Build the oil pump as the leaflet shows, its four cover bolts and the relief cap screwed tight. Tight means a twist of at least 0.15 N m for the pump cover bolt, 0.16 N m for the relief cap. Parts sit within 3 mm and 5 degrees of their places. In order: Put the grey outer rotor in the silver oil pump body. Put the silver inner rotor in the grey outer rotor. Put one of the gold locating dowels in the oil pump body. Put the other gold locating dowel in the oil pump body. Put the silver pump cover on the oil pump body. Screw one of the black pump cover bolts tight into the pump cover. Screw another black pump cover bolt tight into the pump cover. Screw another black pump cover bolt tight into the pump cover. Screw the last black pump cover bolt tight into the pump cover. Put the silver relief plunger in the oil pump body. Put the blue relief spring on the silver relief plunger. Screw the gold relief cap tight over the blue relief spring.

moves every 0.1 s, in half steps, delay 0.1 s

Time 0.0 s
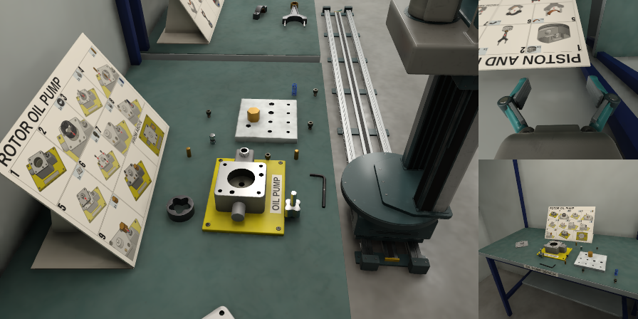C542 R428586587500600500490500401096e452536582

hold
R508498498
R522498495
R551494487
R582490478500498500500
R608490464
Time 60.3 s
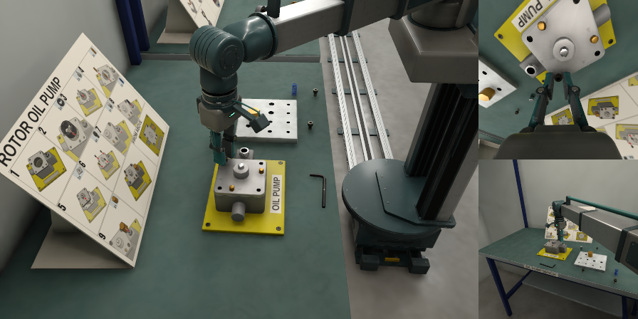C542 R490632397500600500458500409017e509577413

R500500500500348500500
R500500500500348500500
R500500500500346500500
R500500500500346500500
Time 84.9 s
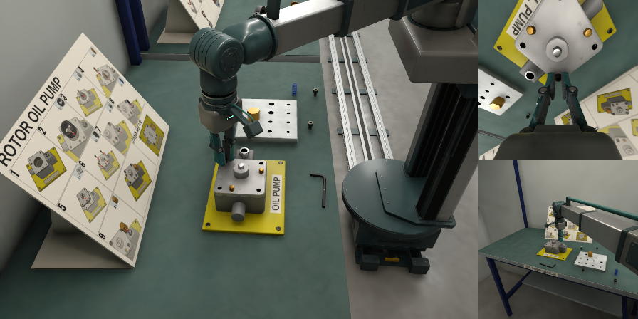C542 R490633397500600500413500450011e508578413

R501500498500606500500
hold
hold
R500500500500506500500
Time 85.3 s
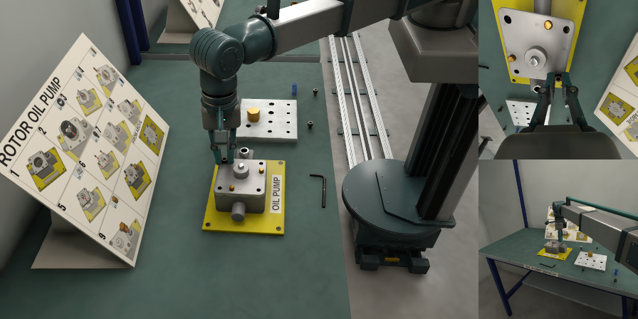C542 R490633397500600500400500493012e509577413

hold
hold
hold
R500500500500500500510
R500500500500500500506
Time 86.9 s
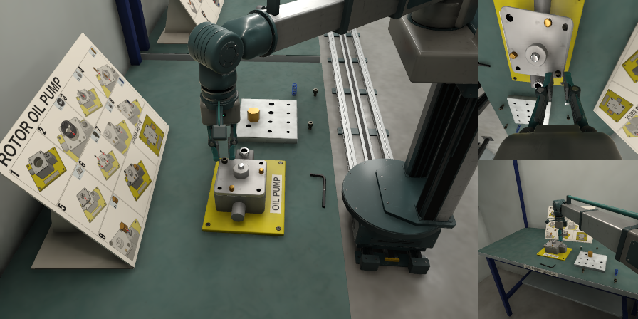C542 R489629399500600500401500486018e508574417

R475506622500396500510
R476522629500390500500
R475528631502386501500
R473530632502386501500
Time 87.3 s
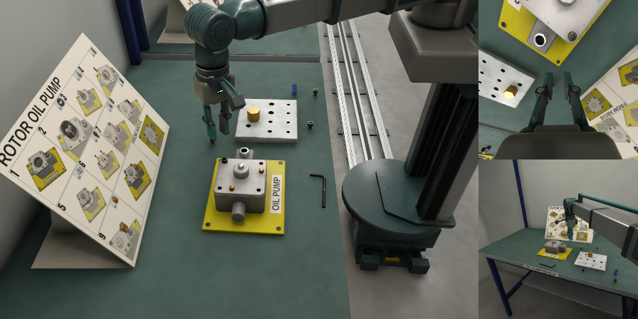C542 R485630419500600499425500434024e505576436

R472528631502384501500
R472528631500386500500
R473530629500386500500
R476534624502392501500
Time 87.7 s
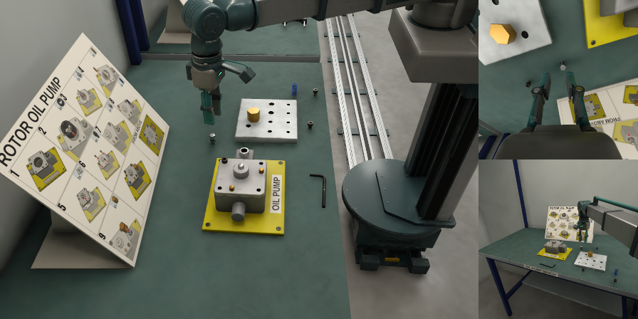C542 R480635441500600499481499402028e502580456

R479536612502400501500
R483534584502426501500
R488530554502452501500
R494520525502476501500
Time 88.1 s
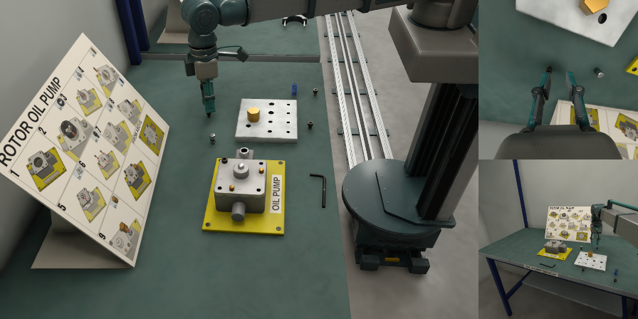C542 R477640458500600499533499406028e500585469

hold
R501504503
hold
hold
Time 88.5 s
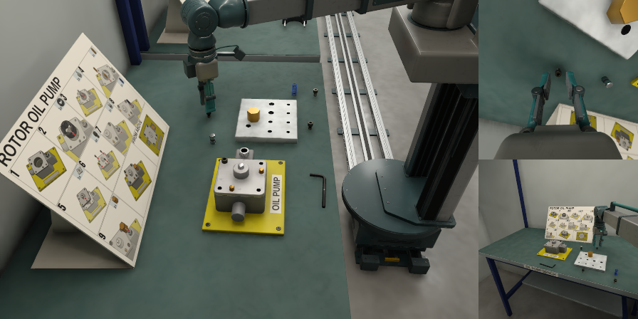C542 R476642460500600500539500408028e500586470

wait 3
R500506500500502500500
R500512500500504500500
R500518500
R498518499
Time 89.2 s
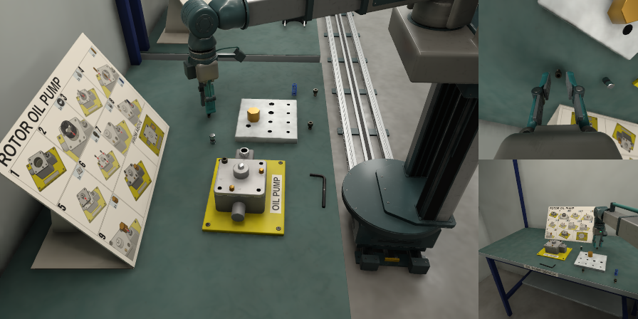C542 R477644460500600500538500407028e500588470

R498514499
R500510500
R500506500
hold
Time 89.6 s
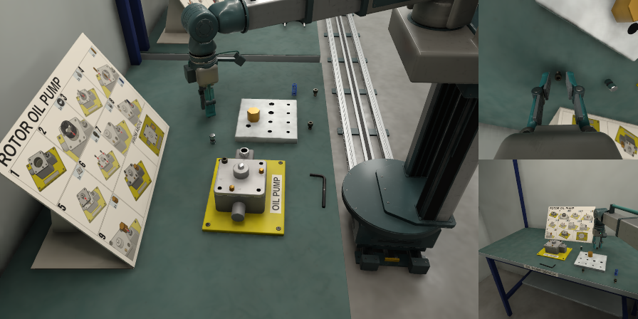C542 R476646460500600500538500407028e500589470

R500502500500500500472
hold
hold
hold
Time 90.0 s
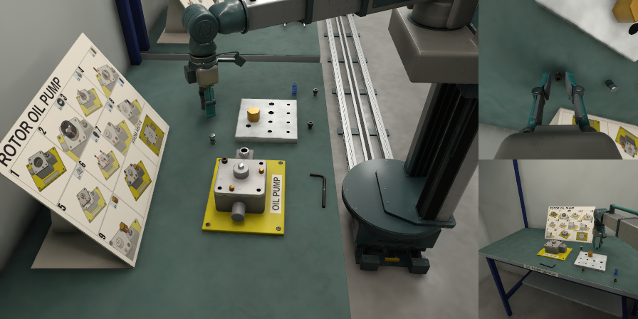C542 R476646460500600500538500407019e500589470

hold
hold
hold
hold
R502486494500496500500
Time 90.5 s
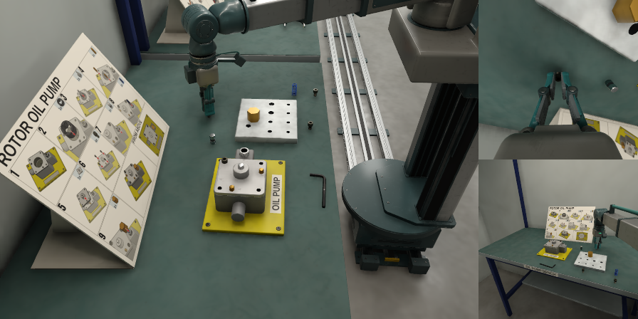C542 R476646460500600500538500407011e500589470

R505472484500486500500
R517456454500454500500
R528450421500418500500
R538450391501388498500
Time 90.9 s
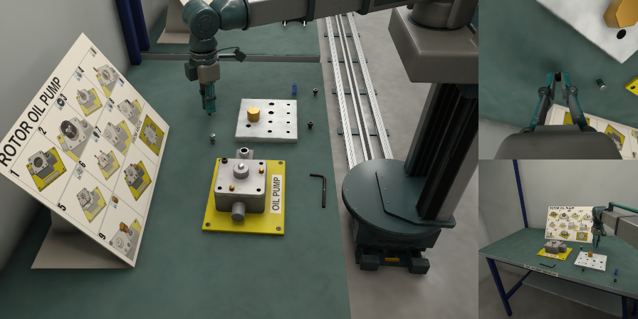C542 R479640454499600500556500417011e502584465

R544454374501372498500
R545456368500364500500
R548458367498360499500
R548460367498360499500
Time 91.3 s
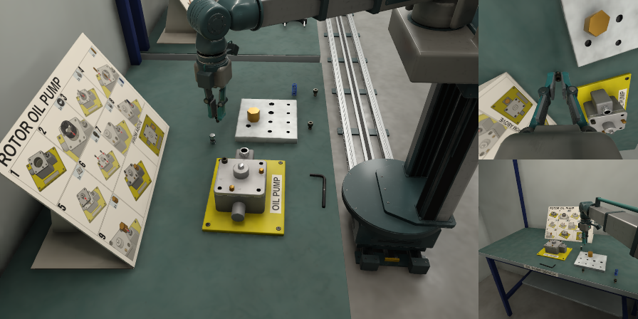C542 R486633433500600500597500478011e507578446

R548460367500360500500
R548460364500360500500
R549460366500360500500
R548460364500360500500
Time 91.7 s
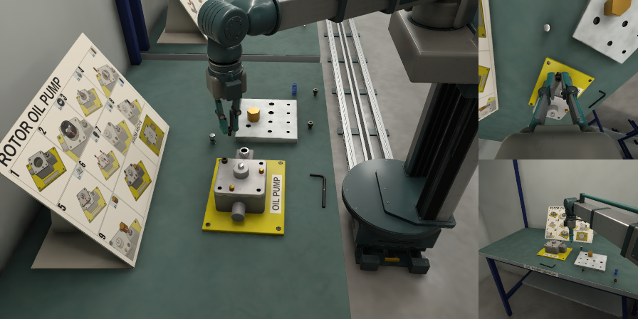C542 R494626411500600500584500554011e514572426

R546460366498360499500
R546464366498360499500
R547474369500362500500
R544502381500376500500
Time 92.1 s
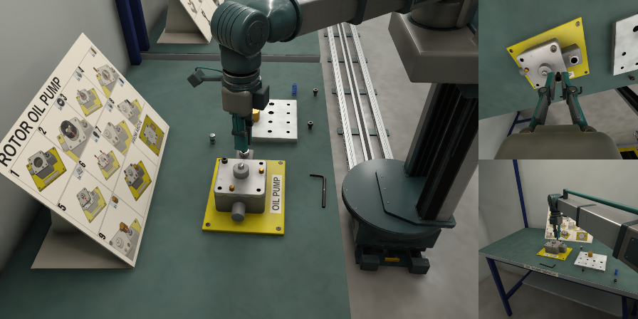C542 R502620389500600500520500598011e519567407

R536530402500398500500
R523548437498432499500
R511548467
R505532489
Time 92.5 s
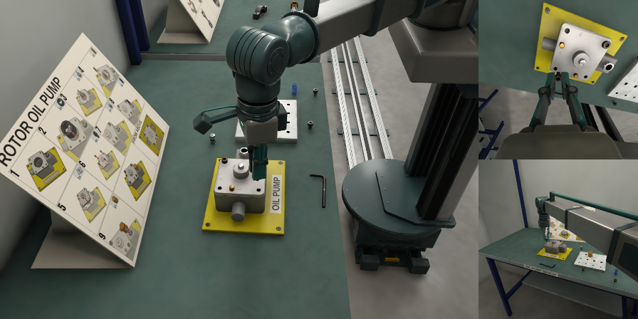C542 R507626376500600500473500596011e523572395

R501516498500496500500
hold
hold
hold
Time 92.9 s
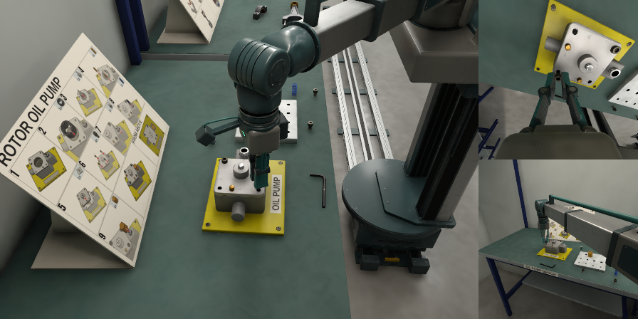C542 R507628376500600500471500596011e523573394

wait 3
R500502500
R500504500497500501500
R500510500
R500514500
R500518500
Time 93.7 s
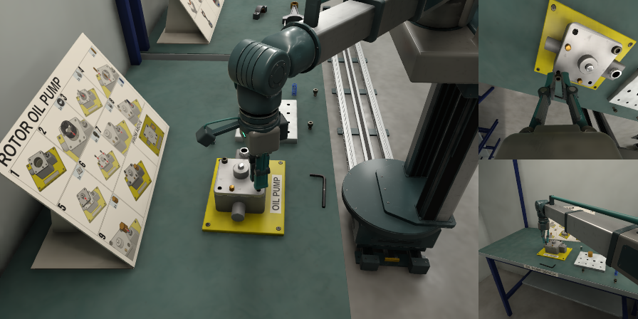C542 R507629376500600499471501596011e523575395

R500518500
R500514500
hold
hold
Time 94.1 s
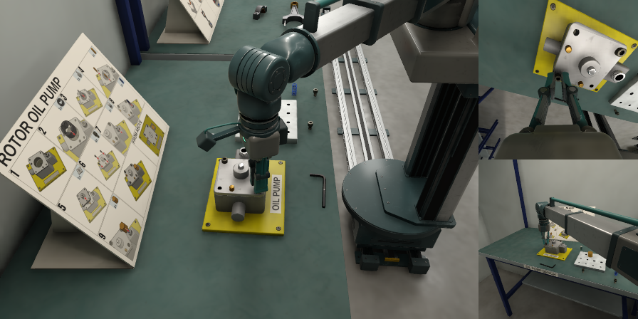C542 R507631376500600499471501596011e523576395

R500504500500548500500
R500504500500596500500
R500504500499638497500
R500504500499650497500
